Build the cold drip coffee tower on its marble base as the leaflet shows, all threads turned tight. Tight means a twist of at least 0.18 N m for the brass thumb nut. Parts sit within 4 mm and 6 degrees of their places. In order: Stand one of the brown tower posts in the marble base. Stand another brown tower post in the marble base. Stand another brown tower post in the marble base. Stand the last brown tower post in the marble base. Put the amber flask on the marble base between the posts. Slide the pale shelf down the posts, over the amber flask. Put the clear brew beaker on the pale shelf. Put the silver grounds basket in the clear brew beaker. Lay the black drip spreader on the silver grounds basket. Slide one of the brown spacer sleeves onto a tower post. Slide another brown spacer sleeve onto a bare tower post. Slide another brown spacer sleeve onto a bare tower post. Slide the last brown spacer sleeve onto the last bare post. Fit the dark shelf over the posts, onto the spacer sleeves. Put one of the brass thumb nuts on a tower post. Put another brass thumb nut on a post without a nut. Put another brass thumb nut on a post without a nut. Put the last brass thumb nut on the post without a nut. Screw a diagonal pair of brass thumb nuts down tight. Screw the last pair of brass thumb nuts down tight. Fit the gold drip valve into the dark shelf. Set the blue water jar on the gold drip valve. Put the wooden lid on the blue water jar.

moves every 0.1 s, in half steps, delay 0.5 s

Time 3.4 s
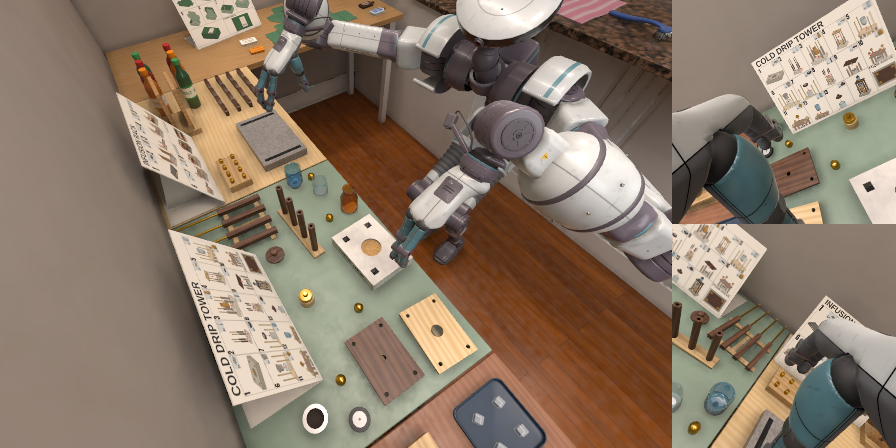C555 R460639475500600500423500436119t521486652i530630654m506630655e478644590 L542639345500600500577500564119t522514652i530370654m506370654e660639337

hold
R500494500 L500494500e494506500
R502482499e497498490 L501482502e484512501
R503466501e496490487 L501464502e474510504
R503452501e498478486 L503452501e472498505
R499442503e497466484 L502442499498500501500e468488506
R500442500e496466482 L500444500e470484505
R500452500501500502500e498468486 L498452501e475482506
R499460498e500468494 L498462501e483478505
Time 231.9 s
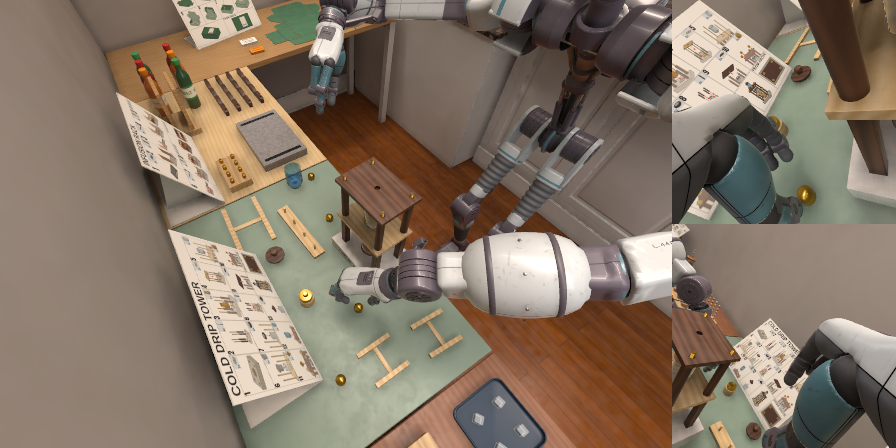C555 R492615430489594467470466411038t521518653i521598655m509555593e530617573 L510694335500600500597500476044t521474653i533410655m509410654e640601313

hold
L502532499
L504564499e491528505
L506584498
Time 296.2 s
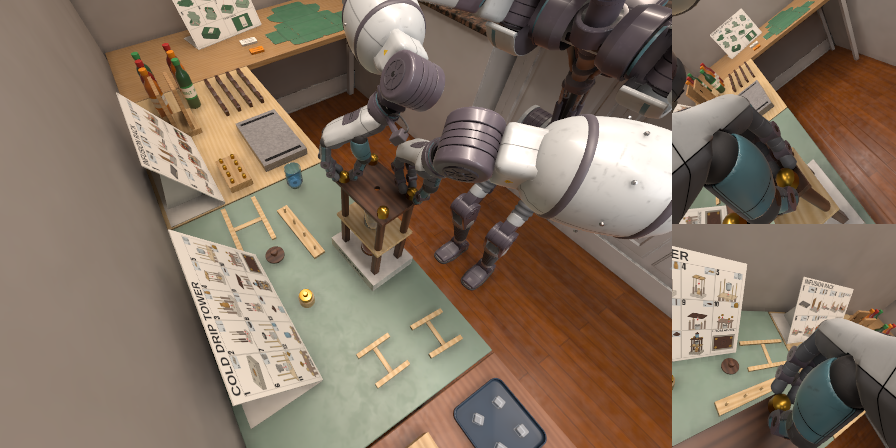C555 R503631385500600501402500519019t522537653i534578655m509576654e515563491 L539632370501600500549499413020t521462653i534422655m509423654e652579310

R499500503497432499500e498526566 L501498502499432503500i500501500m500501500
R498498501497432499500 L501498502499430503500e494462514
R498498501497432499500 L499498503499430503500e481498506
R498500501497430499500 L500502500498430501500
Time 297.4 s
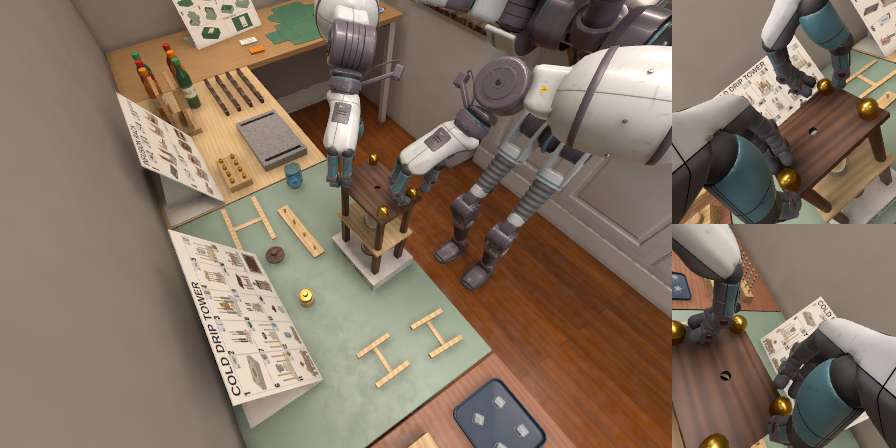C555 R503630385499600500477500403032t522532653i533585654m509584655e512575525 L540632370500600501589499545032t522468653i533416655m509416654e658556314

R500504500501394497500 L500502500499394496500e403484566
R499502498501388497500i500501501m500498500e502510380 L500502500499388496500t500501500i500501500m500501500e408464581
R501500497504384499500t500503501i500497501m500495500e508484372 L501502502499384496500t500497500i500505500m500504500e415444596
R501498497504384499500t500507501i500493501m500494500 L499498503497386497500t500494500m500508500
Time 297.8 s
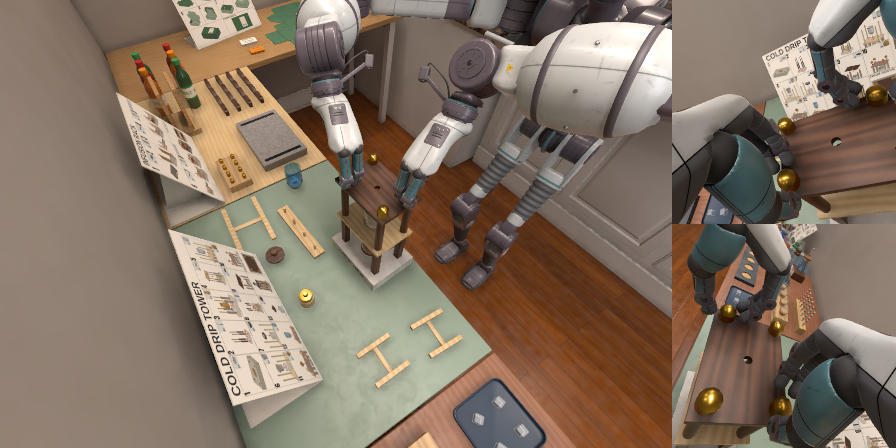C555 R503630385499600500530500405032t522532653i533585654m509584655e509589521 L540632371499600501554499584032t522468653i533416655m509416654e645551321

R502498499504420501500t500509501i500494500m500494500 L501498502499422496500t500490500i500505500m500505500
R501502497504468501500t500505500i500493500m500494500 L500502500499468496500t500495501i500505500m500505500
R501498497503500501500t500503499i500497499m500498499 L499498498499498498500t500502500i500502500m500501500
R503498501502510499500t501514495i499492497m500493496e498494507 L501498504499510498500t501494498i499504499m500505498
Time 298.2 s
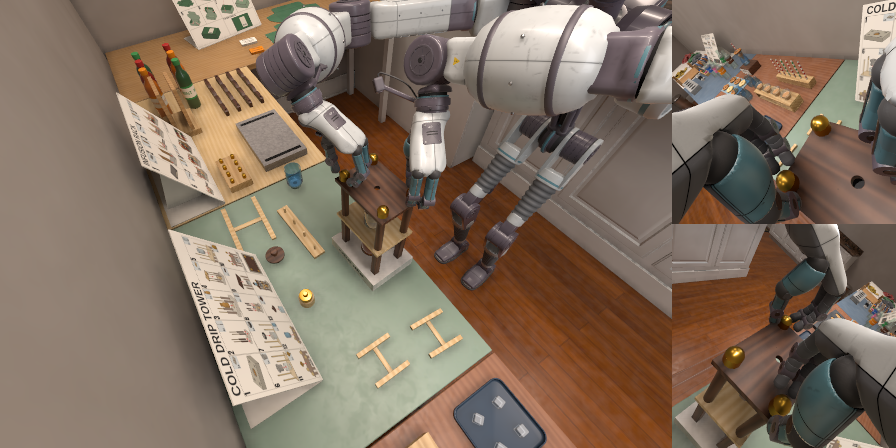C555 R503631385500600498586499449032t522532653i533585655m509583655e509602502 L540632371499600502484498599032t522469653i533416655m509416654e627546333

R501498504500540500500t502522492i499491496m499491495 L501500502500542500500t502480493i499508497m499509496
R501498502501580502500t501518494i499493498m499493497e488504588 L500500500500582500500t503469489i498514495m499514494
R501498502500608500500t502521493i499491497m499491496 L502498499501608502500t502472489m499513494
R503496501498616501500t502526491i498488496m500488495e494498628 L504496501501616502500t502472489i498515495m499514494e583492444
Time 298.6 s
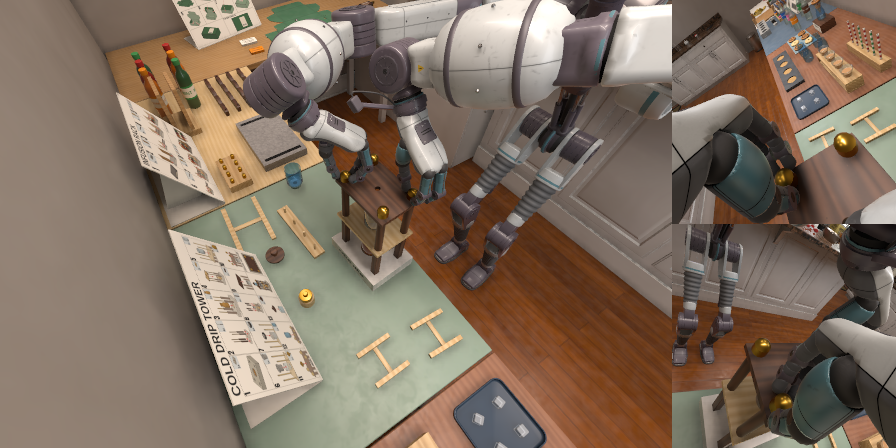C555 R503631385500600499600500491019t522538654i533578655m509577655e511600485 L539632370500600501443499582019t522462654i534422655m509422655e618543342

R503496501496610499500t503529489i498487495m500486494e498486620 L504496501501610502500m499515494
R503496501496602499500e503468608 L504496499501600502500t502473490
R500496500496594499500 L502496499501592504500m500514494
R500496500496588499500t503528489 L499496498501588504500t501474490i497514495m500513494e587524443
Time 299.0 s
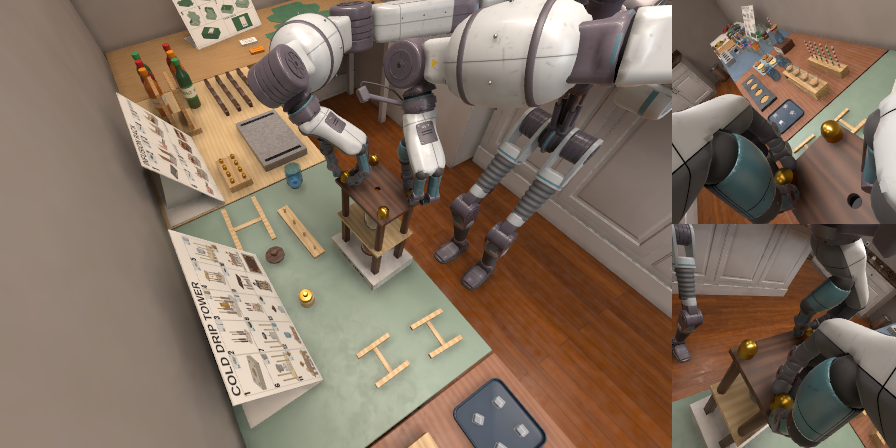C555 R503631385499600501590501456016t522540653i534576654m508577654e510600493 L539632371501600501477500597015t523459652i534424654m509425654e622542340

R502496499496584501500 L501496497501586502500t501476491i497513496m500512495
R503496501496582501500t503526490i498489496m499487494 L501496497503584501500t501477492m500511495
R503496501496582501500e505454515 L502498499503582501500t500478492i498512496e572538456
R502496499498582501500t502525491m499488495 L499498498503580503500t500479493
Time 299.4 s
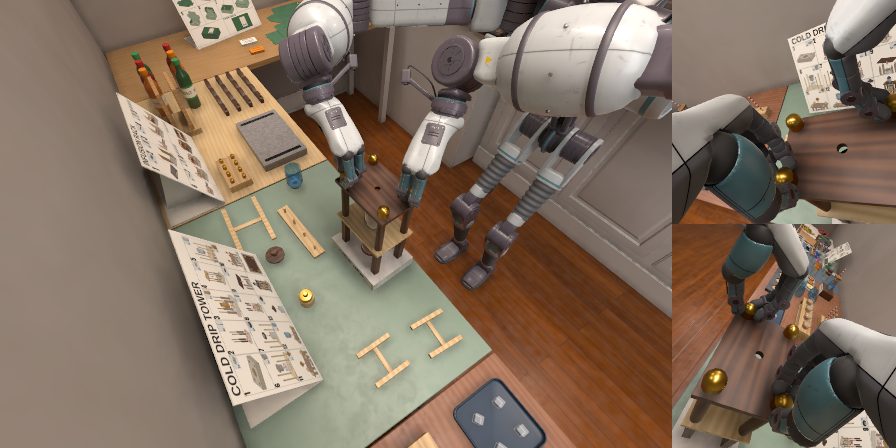C555 R503631385500600502536502407015t522540653i534575654m509576654e509597514 L540632371502600500548499588014t523459652i534424654m508425654e637542329

R502496499499578503500e502458485 L499496498503576503500m499510496
R500496500499572503500 L499496498504572501500t500480493i498511496
R499496498501570502500 L499496498504570501500
R500496500501568502500e498478453 L497496499503568501500
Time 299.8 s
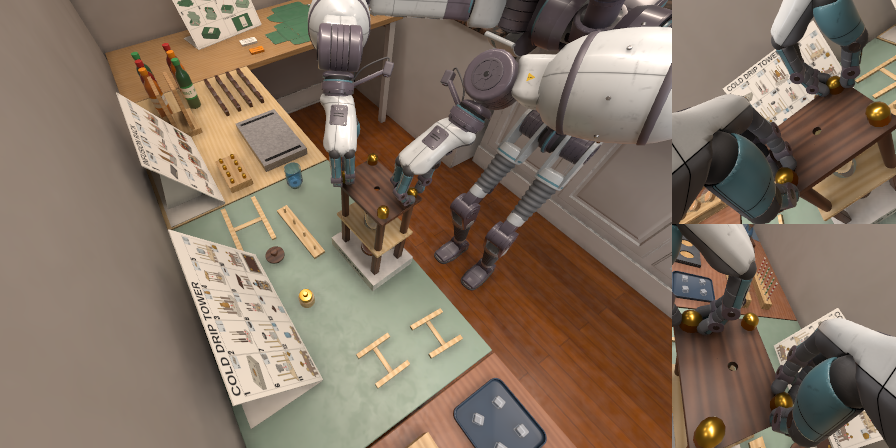C555 R503631385500600501479501402015t522541653i534576654m509577654e510591524 L540632371502600499589499546014t523459652i534424654m509425654e653548319

R502496499501568502500 L497496499503568501500t500478492
R502496499501568502500 L500496500503568501500
R501496497503570501500e500482427 L500496500504568499500
R499496498503574501500 L499498498502572499500i498512496m500511495
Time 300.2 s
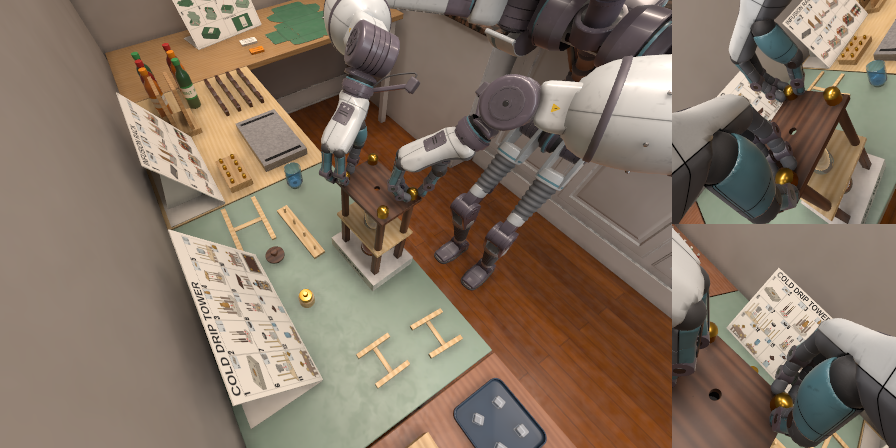C555 R503631385500600500433500426015t522540653i534576654m509577654e510583522 L540632371501600499600499496014t523460652i534424654m508425654e663554313

R499496498503580501500e505484415 L497496499502578499500
R500496500503584501500e512464410 L498496501502584499500
R502498499503594501500e525424400 L499496503501594497500
R502496499503600501500e536398396 L501498502501600497500
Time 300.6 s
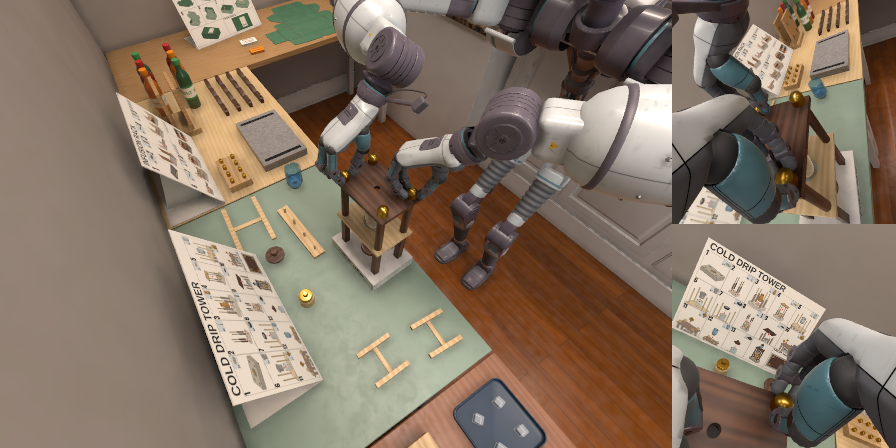C555 R503631385501600499407500464015t522541653i534576654m509577654e510580512 L540632371500600499587500451014t522460652i534424654m508425654e664564309

R500494500503572501500e533420425 L499496503501572497500e438518522
R500496500503532501500 L499498503501532497500e464518511
hold
Rt502519494i498492498m500490496
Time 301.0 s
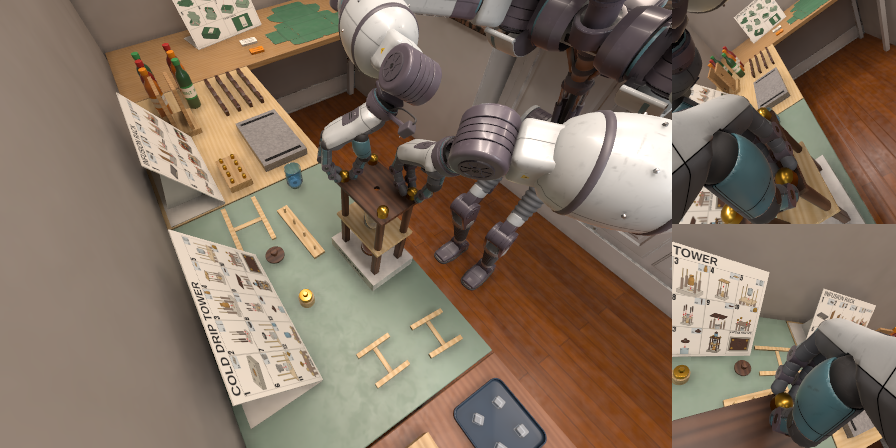C555 R503631385501600499402501518015t522541653i534575654m509577654e511577497 L540632370499600499549500413014t522460652i534424654m509425654e657577308

Rt502516495i498493498m500491496
R500496500
L502496499
L502494499
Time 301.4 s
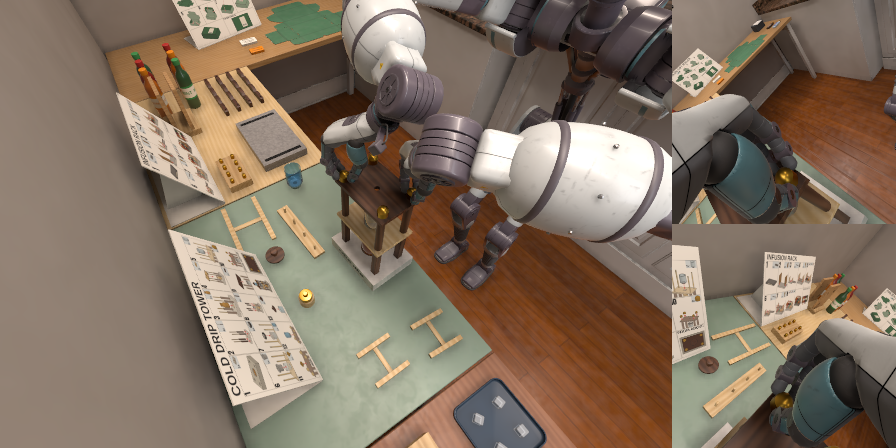C555 R503631385500600500417500555015t522541653i534575654m509577654e516563483 L539633370499600501510501401014t522460652i534424654m509425654e645582312

L503492501
hold
hold
hold
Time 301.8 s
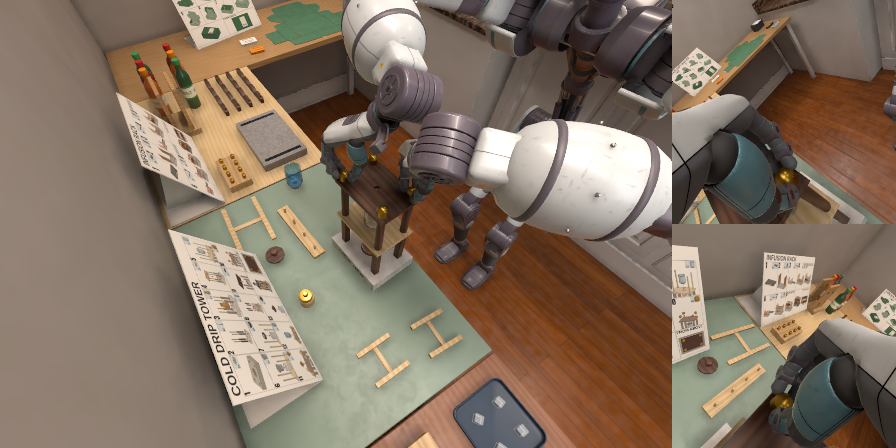C555 R503631385500600500417500555016t522540653i534576654m509577654e516563483 L539633371500600500510500401014t522460652i534424654m509425654e644583312

R503496501500498500500t501510497i499496499m500495498e504488499 L502494499500498500500t500488497i498507498m500506498
R503494501500488500500t500501500i500499500m500499500e507472508 L502494499500488500500t500499500i500501500m500501500
R503494501500454500500t500499500i500501500m500501500e504462541 L503494501500452500500t500501500i500499500m500499500
R501494502500418500500e497470576 L503494501500416500500
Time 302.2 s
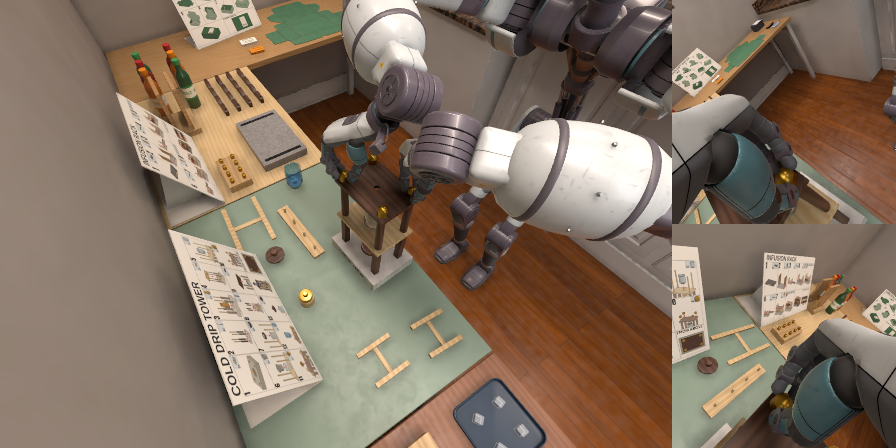C555 R503631385500600500417500555016t522540653i534576654m509577654e516563483 L539632371500600500511500401014t522460652i534424654m509425654e644583312

R504496505500404500500t500500499i500501500m500501500e485504599 L504494501501404502500t500500499i500499499m500500499
R503494503498410501500t499499500i500501500m500502500 L503494503501412502500m500500499
R499502503497418499500t500496500i500504500m500505500 L501500502501418502500t501504500i500495500m500496500e556446493
R496504499497424499500t499494500i500506500m500505500 L498502501501424502500t500506501i500494501m500492500
R498502501497428499500m500504500 L499500498501428504500t500506501i499495501m500492500e533430511
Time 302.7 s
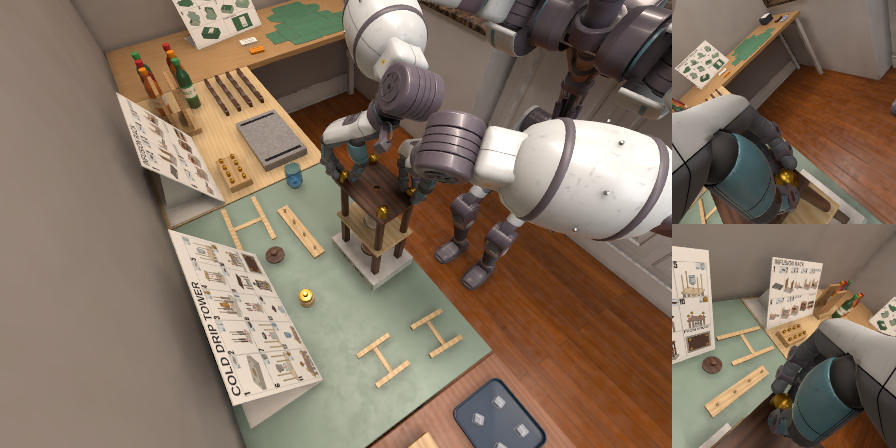C555 R503631385500600500410500545019t522538653i534577655m509578654e517558486 L539632370500600500523500403018t522462653i535423655m509424655e647581311

R501502502497430499500 L503502501501432502500i499497500m500496500
R501500502497430499500e496528568 L503498501499432503500t499501500
R498496501497430499500 L501498502498432501500e494460514
R498500501497432499500 L501500502498432501500e486500502
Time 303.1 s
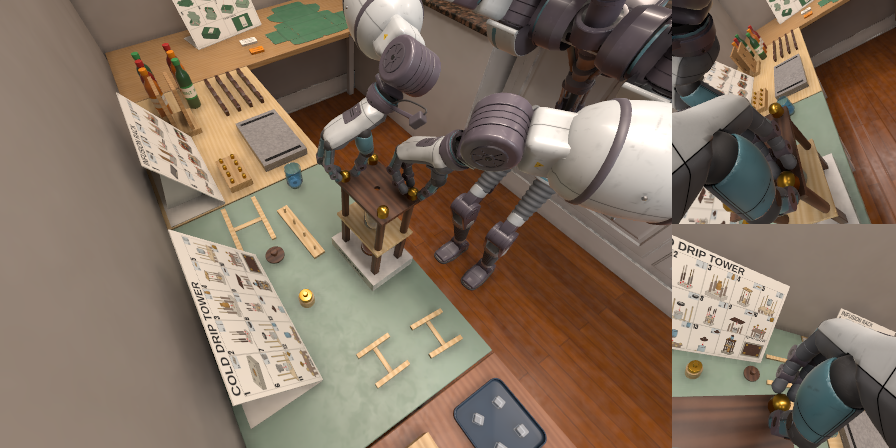C555 R503630385500600501401500484022t522537653i534579654m509580654e514560503 L540631371501600500576499434020t522463652i535421654m509422654e661571308

R498506501499430498500 L499506498500430500500
R497502499497428499500 L497502497498426501500
R499500498497426499500 L497500499498426501500
R499500503499426496500e494534508 L501500504497426499500
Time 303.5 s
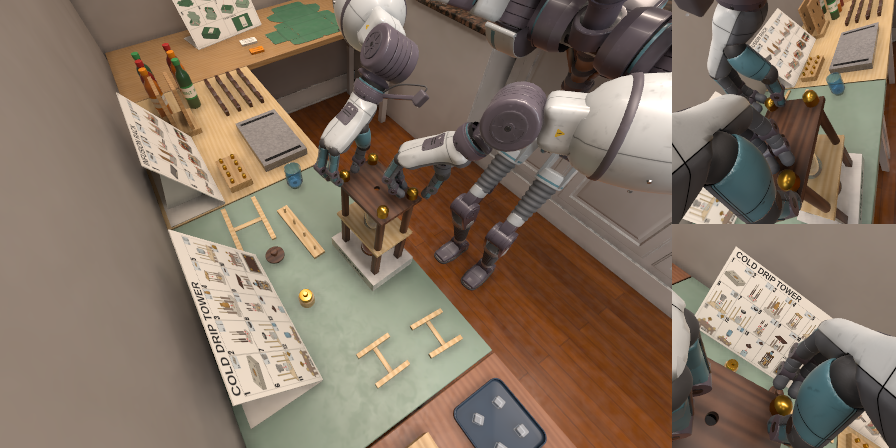C555 R503630385499600501420500440031t521532653i534584654m509584654e513565516 L540631370501600501597500477032t522468653i534416654m509415654e665558311

R499500503499424496500e489556493 L501500504497424499500
R499500498499424498500e486580481 L500502500497424499500
R499506498499424498500 L497504499497422499500
R497506499501418497500 L497504499497418497500e416474552
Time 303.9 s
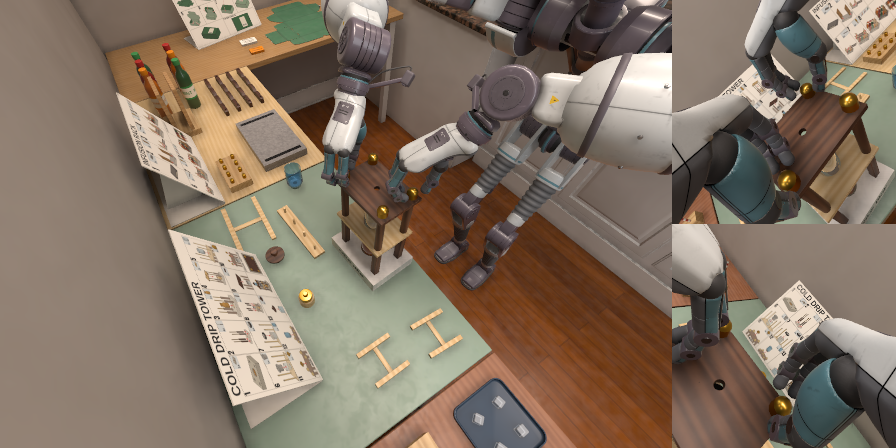C555 R503630385499600501458500409031t521532653i534584654m509584654e512570524 L540631370500600501597499525032t521468653i533416654m509415654e661557312

R497502499501410497500 L498500501497412497500
R502500499501402497500 L500500500497402497500e408486561
R502504499501392497500 L503504501499392496500e408472575
R501504497502386499500t500502500i500497500m500497500 L500504500499386496500t500497500i500502500m500503500e415442596
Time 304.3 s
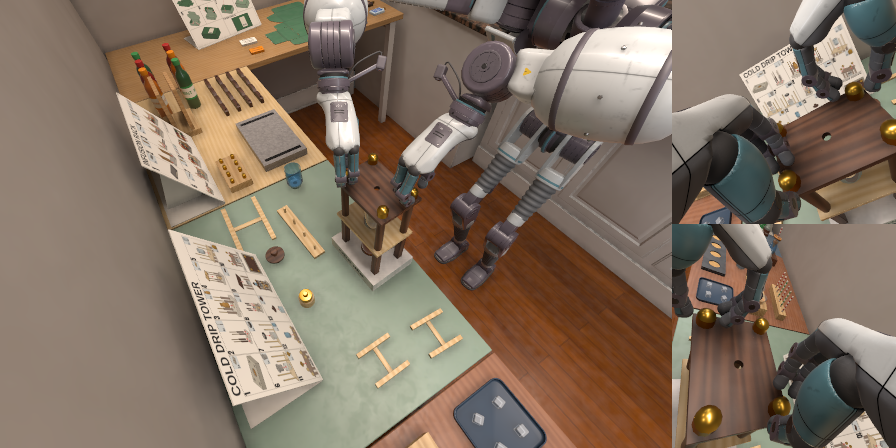C555 R503630385499600500508500400031t521532653i534584654m509584654e511581524 L540631371500600502571499570032t521468653i533416654m509415654e649551319

R501502496504382499500t500506500i500494500m500493500 L498502501497384497500t500494500i500506500m500506500
R503502497504408499500t500509500i500496500m500495500 L500500500497408497500i500509500m500509500
R503502497t500503500i500495500m500495500 Li500504500m500505500
R501502497504492501500t500497500i500495500m500496500 L501500497499492498500t500497500i500504500m500505500
